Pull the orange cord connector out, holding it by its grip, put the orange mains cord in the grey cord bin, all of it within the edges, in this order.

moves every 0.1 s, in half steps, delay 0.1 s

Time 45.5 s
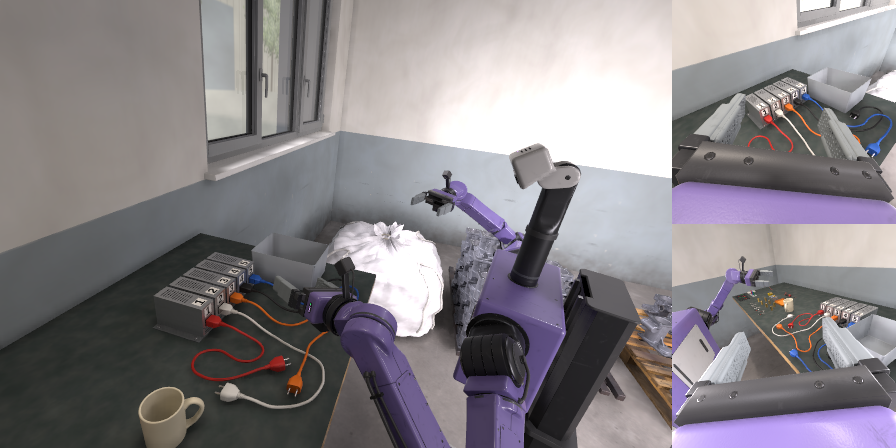C523 R586588511429508430430495571094e695627535 L489597392441516579579530553094e569643305

hold
B501500503
B505500512
B510500524
B514500537
L496502499 B519501549
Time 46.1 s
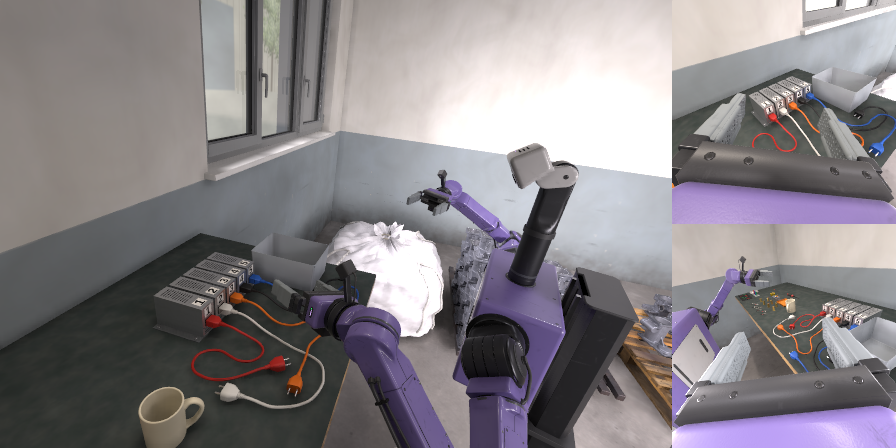C523 R580588510432508427427495568094e690627538 L489597387438515577577530557094e570643304

R496500497 B523501559
R496500497 L501500496 B527502567
L498502498 B529502573
B531502580
B532503582
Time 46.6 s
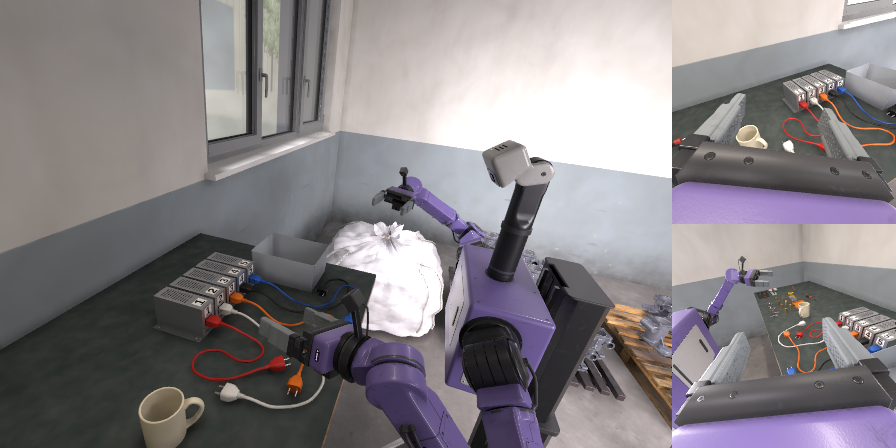C523 R548588500450508414413495550094e652627551 L487597359422516561562530572094e584644298

L501500496 B533503584
B533503582
L500500498 B532502578
B530502574
B527502569
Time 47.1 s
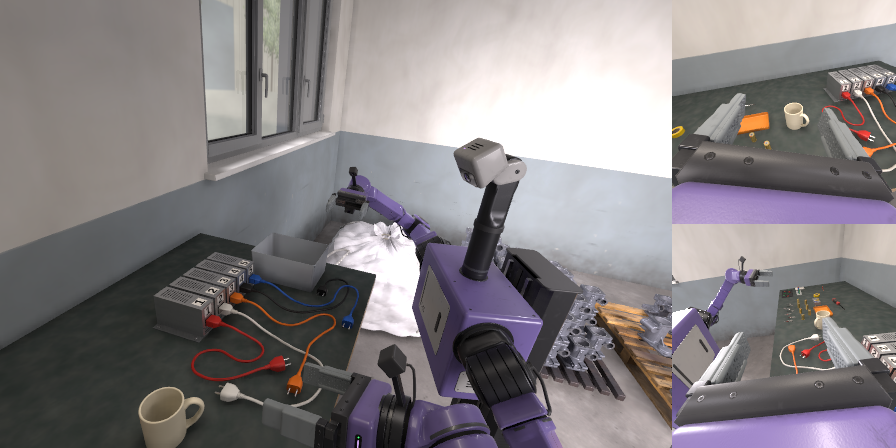C523 R512588477477508403403495523094e597627556 L494597324408516536539530587094e605644294

B524502561
B520501551
L500500502 B516501539
B511501528
B506501516
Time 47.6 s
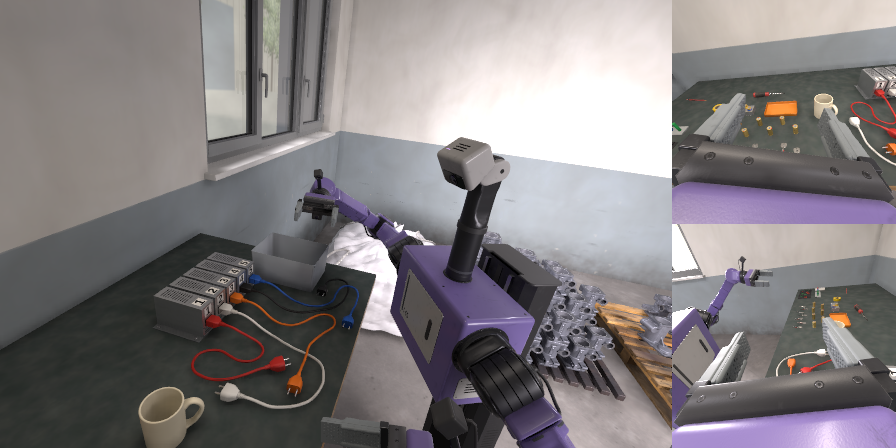C523 R492588457495508400400495504094e558627550 L503597304403516518522529593094e619644295

R503498505 L500498502
hold
hold
hold
hold
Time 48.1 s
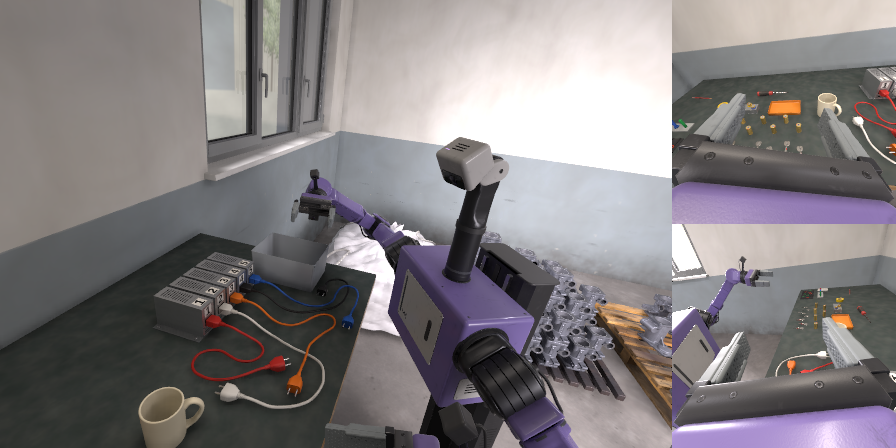C523 R491588456497508400400495503094e554627548 L504597303403516517521530593094e621643295

L500500500
hold
hold
hold
hold
R492508499503508494500 B500500500
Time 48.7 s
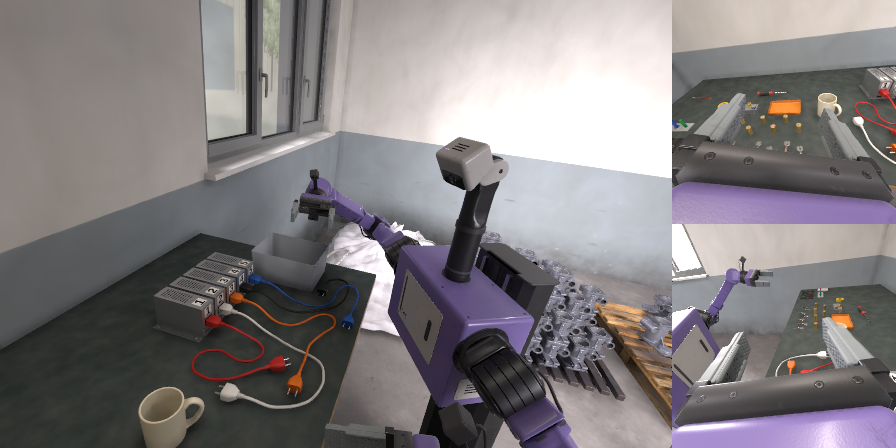C523 R491588455497508400400495503094e554627548 L504597303403516516521530593094e621643295

R482516499508520487494
R466532499515534478500
R454542499523546469495
R446552498526554463500
R443554500528560462495
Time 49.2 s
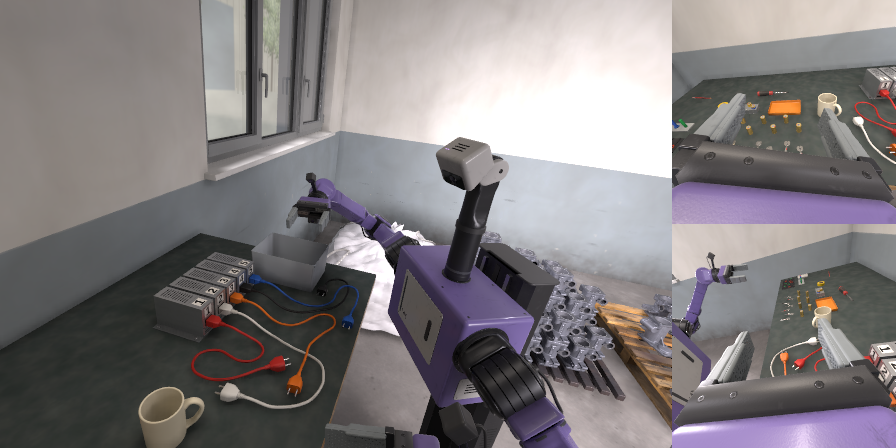C523 R485594455479519404403508523083e555628549 L504597303403516516521530593094e621643295

R443556502528562462500
R443558504528564460495
R445560506528564460500
R445560506530564460495
R447560506530562460500
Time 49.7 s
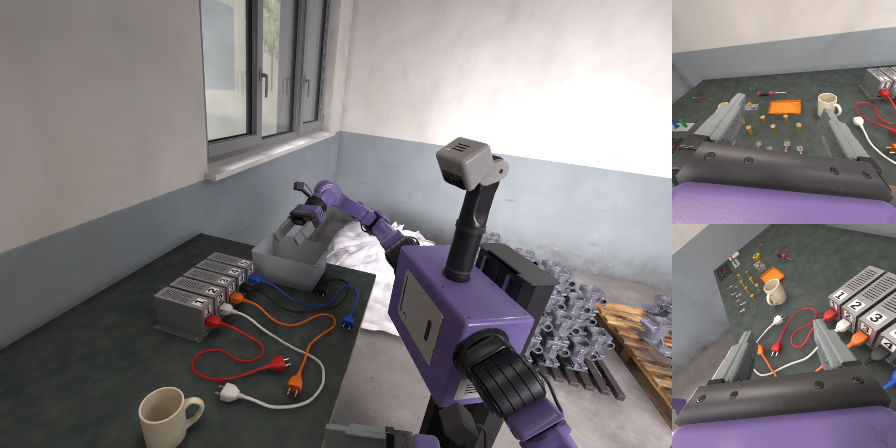C523 R473606456450548428429525566068e552622549 L504597303403516516520530593094e621643295

R447562506530562460495
R448566509528564460500
R448570511530564460496
R448576511530564458500
R446582510530562458496
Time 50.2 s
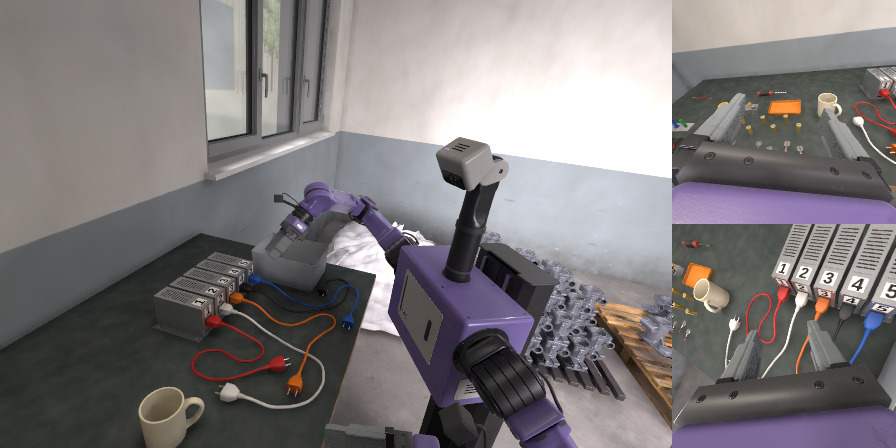C523 R462620457444576467475523594059e538608543 L504597303403516516520530593094e621643295

R444596512528558462500
R442606512525554465500
R444610512522544473500
R450600511517534478497
R462580509512524486500
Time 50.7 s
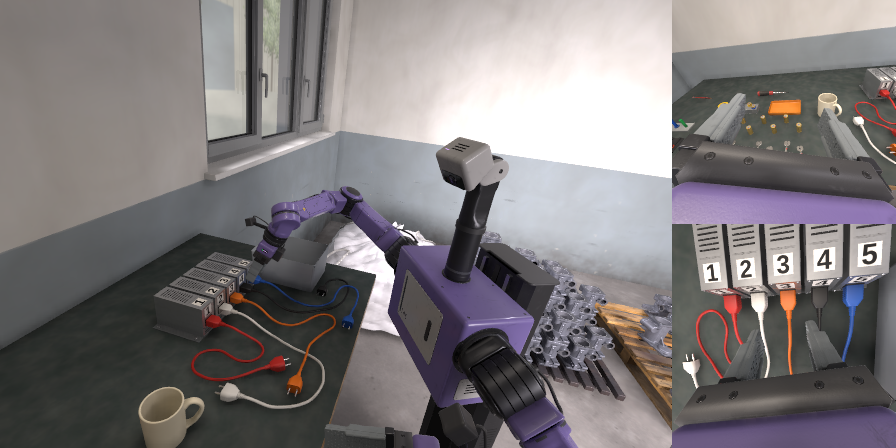C523 R449642460461592502518506598052e520596529 L504597302403516516520530593094e621643295

R475556506508516489500
R487530504
hold
hold
hold
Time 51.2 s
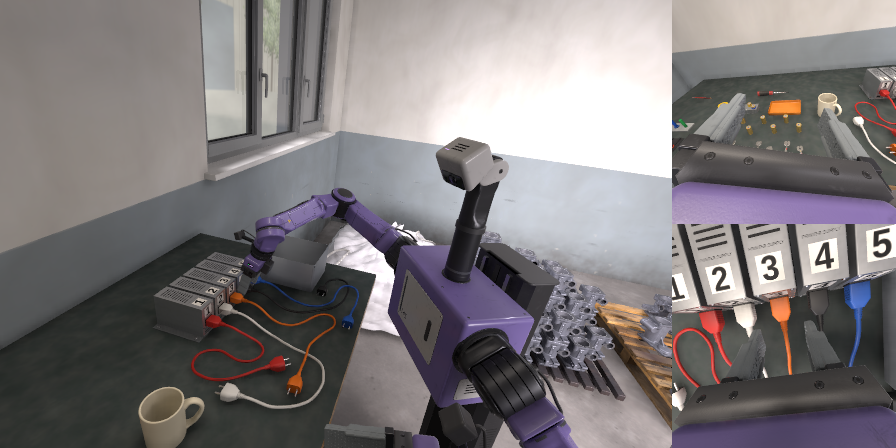C523 R445651461467594509527500596052e514596522 L504597303403516516521530593094e621643295

R492512501500500500497
R484526502500500500497
R473546504
R467558507500500502500
R467562507
R473558506
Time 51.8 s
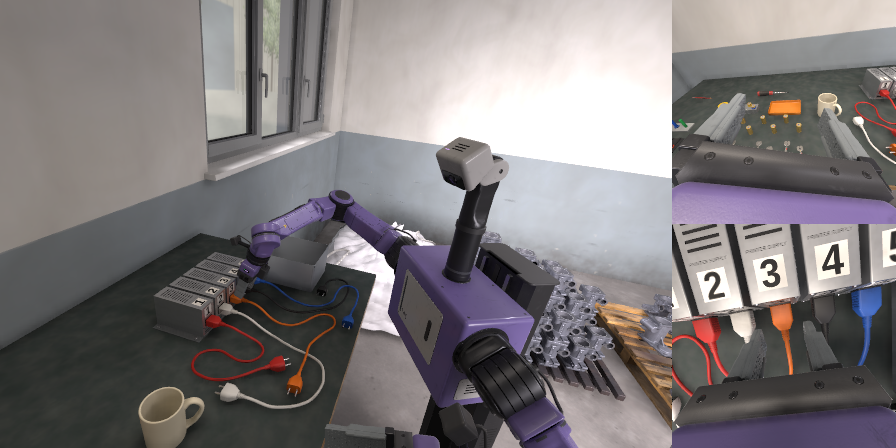C523 R441657461467594509527500596049e512599521 L504597302403516516521530593094e621643295

R479550505
R485540504
R492524503
hold
hold
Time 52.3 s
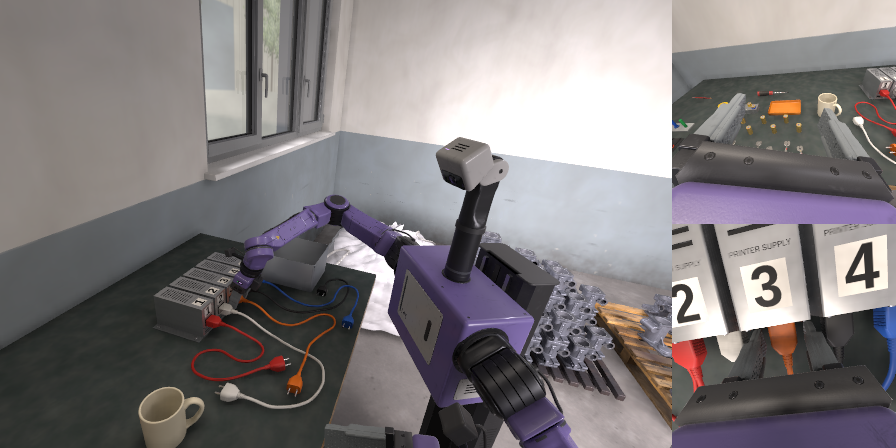C523 R437668462467594509527500596049e509603520 L504597302403516516521530593094e621643295

R500500500500500500460
R500500500500500500460
R500500500500500500465
hold
hold
R511500496
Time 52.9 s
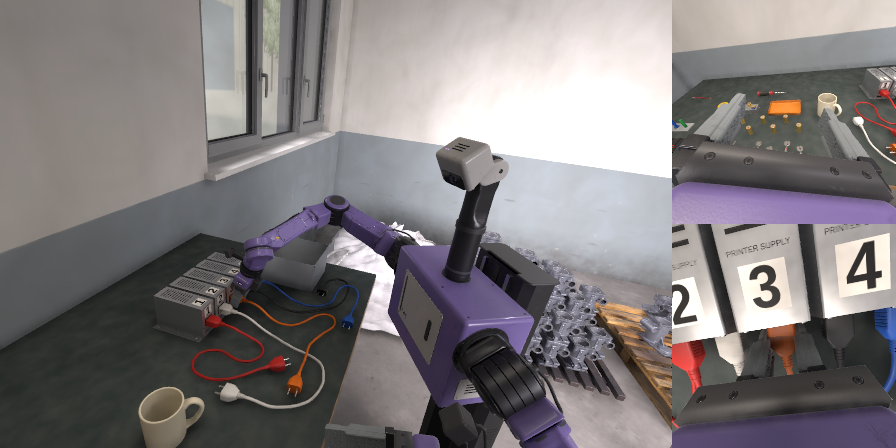C523 R436668463467594509527500596029e509603520 L504597303403516516521530593094e621643295

R523500493
R538500489
R553496485e512502516
R559474482500500498500e512496514
R553448485500500500500
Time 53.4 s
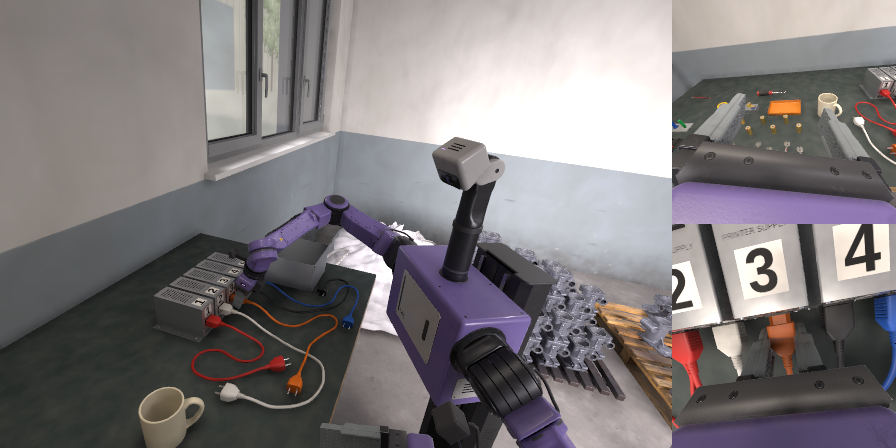C523 R441668461466593510527500596029e511602521 L503597303403516517521530593094e621643295

R523414493501500506500
R508398497503500508500
R507384495503498510500
R512378488504496511500
R517374478504494513500
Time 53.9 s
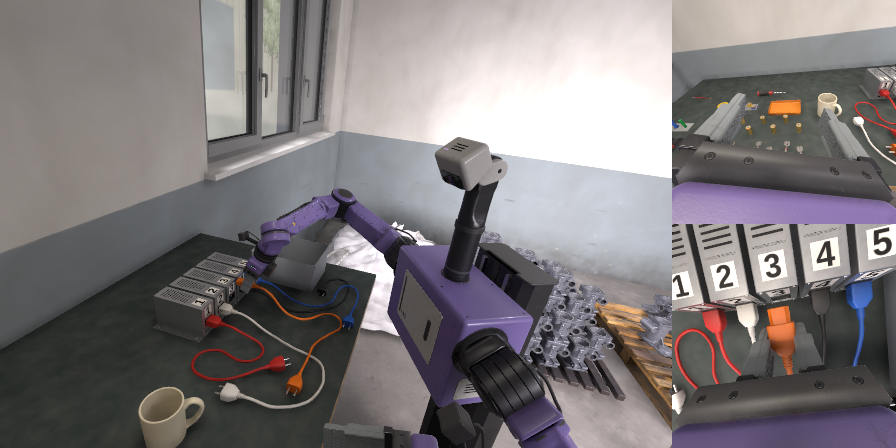C523 R446648460461591510526501596029e514597523 L504597303403516516521530593094e621643295

R520374473504492513500
R521376467502490512500
R524376463502488512500
R526374459502486512500
R528376460502486512500
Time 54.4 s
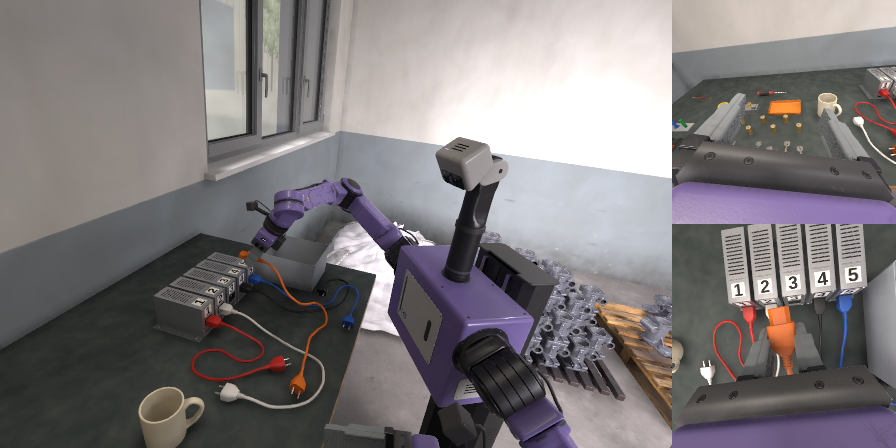C523 R450621453451587509519501598029e518586521 L504597303403516516521530593094e621643295

R526384461502488512500
R521398467503490510500
R516422474501492508500
R511446481501492506500
R505470491
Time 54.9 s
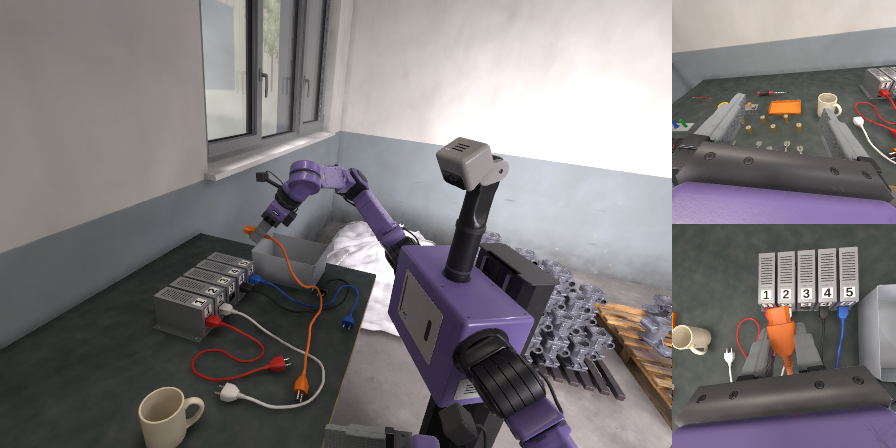C523 R455599445444582506511500599029e521576515 L504597302403516516520530593094e621643295

hold
hold
hold
hold
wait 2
R503496492
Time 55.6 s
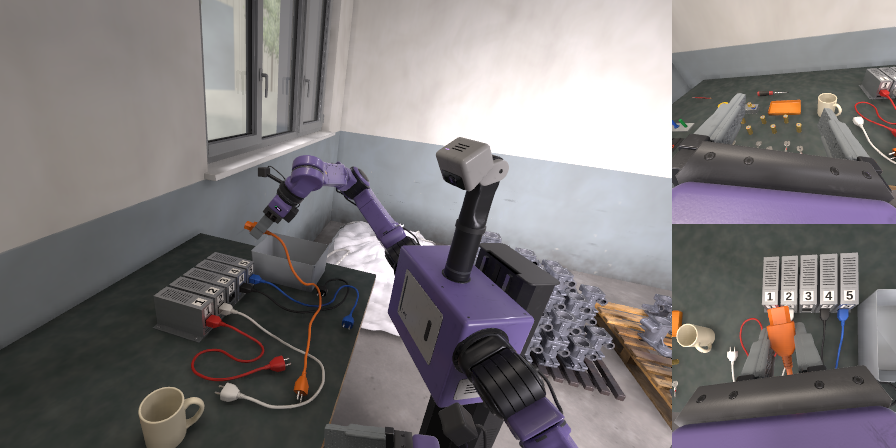C523 R456596445442582505509500600029e522575515 L504597302403516516521530593094e621643295

R507490481500498500500
R511478463500496502500
R514468447500494502500
R518456430499492504500
R522448418501490506500
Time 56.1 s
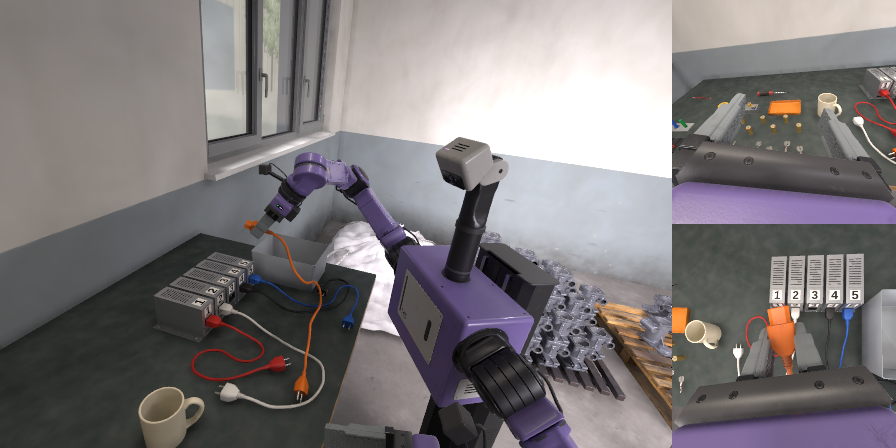C523 R457592438442581504507500600029e522572511 L504597303403516516520530593094e621643295

R524438408501488508500
R524430403501488508500
R525422401499488510500
R523414400498488512500
R520408404498486514500
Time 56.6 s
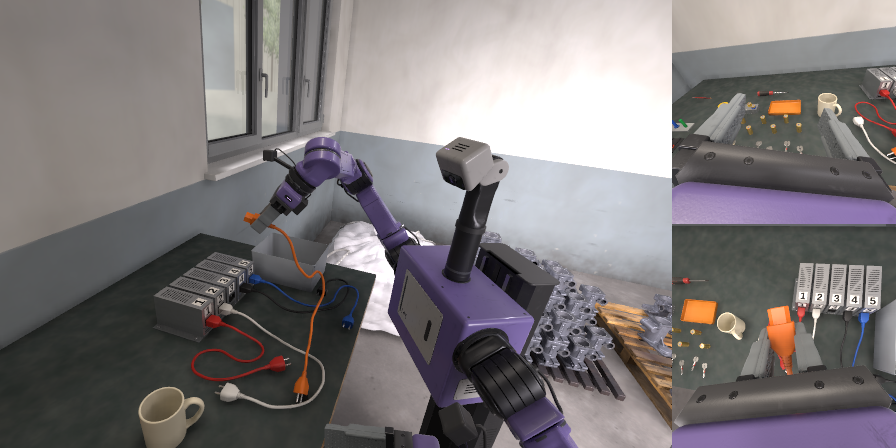C523 R462578418437578500499500600029e522564495 L504597302403516516520530593094e621643295

R519404410498486516500
R516400417497486518500
R513396427497488520500
R511396441497490520500
R509394453497490520500
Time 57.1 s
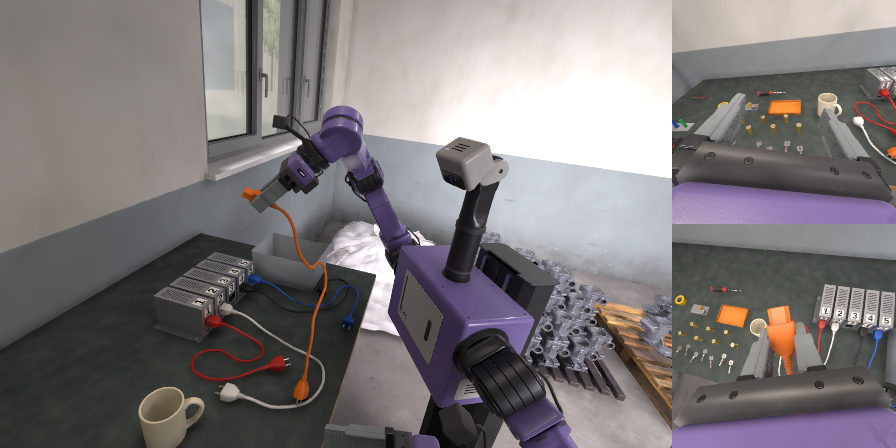C523 R466557399429570492489500599029e527558476 L504597302403516516520530593094e621643295

R507396469497492522500
R504396484497494522500
R504398503497496522500
R503402521497498522500
R504406541497500522500
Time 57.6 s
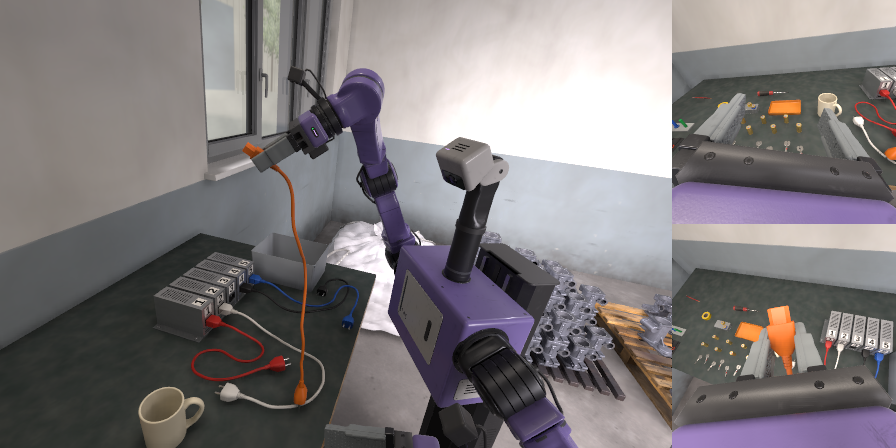C523 R467534394420558487484500599029e534555463 L504597302403516516520530593094e621643295

R503412559497502522500
R503416577497504520500
R503422591497506520500
R503426604497506518500
R504432612497506518500
